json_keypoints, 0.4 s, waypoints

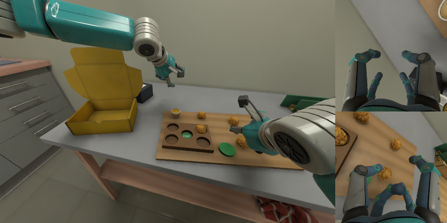R 450 -140 71, 70 -9 -71, -14 -99 -1, 53, tips 0 -33 123, 56 0 123, 0 33 124, 17 0 79. L 634 151 161, 72 -15 -68, -69 -24 -68, 64, tips 0 39 123, 38 0 123, 0 -38 123, -38 0 123. Base. Head 17 35. Camera 160 26 321, 78 24 -58, 30 -96 0
{"right": {"points": [365.9, -128.5, 155.5, 455.3, -103.5, 71.1, 445.0, -175.9, 70.5], "thumb": [0.0, -33.1, 123.1], "index": [56.4, 0.0, 123.2], "middle": [0.0, 33.4, 123.6], "ring": [17.1, 0.0, 79.0]}, "left": {"points": [547.3, 168.8, 242.1, 604.6, 140.2, 132.3, 662.7, 160.8, 189.3], "thumb": [0.0, 38.9, 123.3], "index": [38.4, 0.0, 123.3], "middle": [0.0, -38.4, 123.3], "ring": [-38.3, 0.0, 123.3]}, "base": [0.0, 0.0, 0.000], "head": [0.300, 0.619]}

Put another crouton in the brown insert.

{"right": {"points": [374.6, -126.6, 114.4, 464.0, -101.7, 30.0, 453.8, -173.9, 29.4], "index": [55.8, 0.0, 123.3], "middle": [0.0, 33.2, 123.6], "ring": [17.0, 0.0, 79.0]}, "left": {"points": [547.5, 168.7, 242.0, 604.7, 140.1, 132.1, 663.0, 160.7, 189.3], "thumb": [0.0, 39.1, 123.3], "index": [38.8, 0.0, 123.3], "middle": [0.0, -38.8, 123.3], "ring": [-38.6, 0.0, 123.3]}}
